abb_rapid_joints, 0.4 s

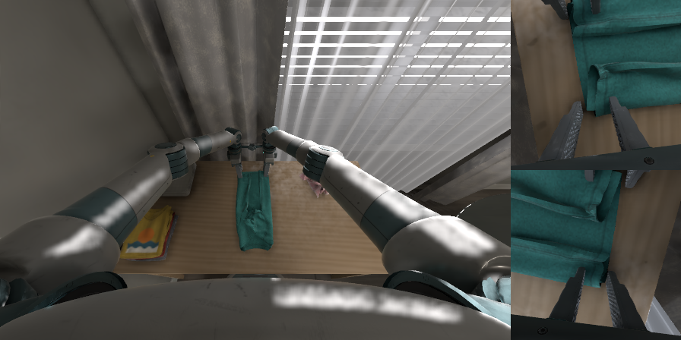R joints 59 0 -80 29 73 -72 -64, 693 -60 778, -12 6 -99, 99 5 -12, 34. L joints 61 7 -90 40 -99 69 -54, 685 87 780, -12 -7 -99, -99 -4 12, 43. Torso joints 876. Base. Head 0 54. Camera 131 0 1590, 58 0 -82, 0 -100 0
T_ROB_R: MoveAbsJ [59.3,-0.1,-80.4,28.8,72.9,-72.1,-63.7], vmax, fine, tool0;
T_ROB_R: g_MoveTo 33.8;
T_ROB_L: MoveAbsJ [61.4,7.2,-90.3,40.1,-98.5,68.9,-54.3], vmax, fine, tool0;
T_ROB_L: g_MoveTo 42.6;
Set_torso [875.6];
Set_base [0.0,0.0,0.0];
Set_head [-0.1,54.5];

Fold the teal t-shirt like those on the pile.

T_ROB_R: MoveAbsJ [58.9,-0.5,-80.4,28.0,72.7,-71.5,-64.0], vmax, fine, tool0;
T_ROB_R: g_MoveTo 29.4;
T_ROB_L: MoveAbsJ [61.1,7.1,-90.4,39.8,-98.5,68.7,-54.4], vmax, fine, tool0;
T_ROB_L: g_MoveTo 40.1;
